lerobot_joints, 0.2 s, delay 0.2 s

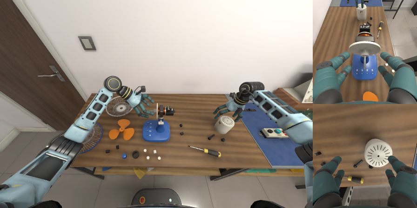R joints 54 59 -53 72 -106 88 -73, 520 -433 151, 1 6 -100, -16 -99 -6, 103, tips 19 -60 131, 19 60 131, -19 59 131, -19 -59 131. L joints 41 23 -31 93 77 -90 41, 501 36 249, -2 -69 -72, -100 3 0, 67, tips 19 42 131, 19 -41 131, -19 -41 131, -19 41 131. Torso joints 781. Base. Head 0 47. Camera 134 -2 681, 68 0 -73, 0 -100 0
{"right_j1.pos": 53.5, "right_j2.pos": 58.6, "right_j3.pos": -52.6, "right_j4.pos": 72.2, "right_j5.pos": -105.6, "right_j6.pos": 88.2, "right_j7.pos": -73.4, "right_grip.pos": 92, "right_thumb_x.pos": 18.6, "right_thumb_y.pos": -59.9, "right_thumb_z.pos": 130.8, "right_index_x.pos": 18.6, "right_index_y.pos": 59.6, "right_index_z.pos": 130.9, "right_middle_x.pos": -18.6, "right_middle_y.pos": 59.4, "right_middle_z.pos": 131.3, "right_ring_x.pos": -18.6, "right_ring_y.pos": -59.2, "right_ring_z.pos": 131.0, "left_j1.pos": 41.2, "left_j2.pos": 23.0, "left_j3.pos": -31.0, "left_j4.pos": 93.4, "left_j5.pos": 77.0, "left_j6.pos": -89.8, "left_j7.pos": 41.0, "left_grip.pos": 60, "left_thumb_x.pos": 19.0, "left_thumb_y.pos": 41.9, "left_thumb_z.pos": 130.7, "left_index_x.pos": 18.6, "left_index_y.pos": -41.1, "left_index_z.pos": 131.3, "left_middle_x.pos": -18.6, "left_middle_y.pos": -40.6, "left_middle_z.pos": 131.1, "left_ring_x.pos": -18.6, "left_ring_y.pos": 40.8, "left_ring_z.pos": 131.3, "t1.pos": 780.8, "forward.pos": 0.0, "left.pos": 0.0, "turn_left.pos": 0.0, "pan.pos": -0.1, "tilt.pos": 46.9}

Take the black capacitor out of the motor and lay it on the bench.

{"right_j1.pos": 52.9, "right_j2.pos": 56.4, "right_j3.pos": -47.6, "right_j4.pos": 86.3, "right_j5.pos": -97.0, "right_j6.pos": 92.5, "right_j7.pos": -31.8, "right_grip.pos": 92, "right_thumb_x.pos": 18.6, "right_thumb_y.pos": -59.1, "right_thumb_z.pos": 130.8, "right_index_x.pos": 18.6, "right_index_y.pos": 59.6, "right_index_z.pos": 130.9, "right_middle_x.pos": -18.6, "right_middle_y.pos": 59.8, "right_middle_z.pos": 131.2, "right_ring_x.pos": -18.6, "right_ring_y.pos": -59.5, "right_ring_z.pos": 131.1, "left_j1.pos": 57.0, "left_j2.pos": 16.4, "left_j3.pos": -41.1, "left_j4.pos": 90.6, "left_j5.pos": 69.4, "left_j6.pos": -102.1, "left_j7.pos": 53.7, "left_grip.pos": 61, "left_thumb_x.pos": 18.9, "left_thumb_y.pos": 42.0, "left_thumb_z.pos": 130.6, "left_index_x.pos": 18.6, "left_index_y.pos": -41.8, "left_index_z.pos": 130.8, "left_middle_x.pos": -18.6, "left_middle_y.pos": -41.6, "left_middle_z.pos": 131.2, "left_ring_x.pos": -18.6, "left_ring_y.pos": 41.2, "left_ring_z.pos": 131.1, "t1.pos": 780.7, "forward.pos": 0.0, "left.pos": -0.1, "turn_left.pos": 0.0, "pan.pos": -0.1, "tilt.pos": 46.9}
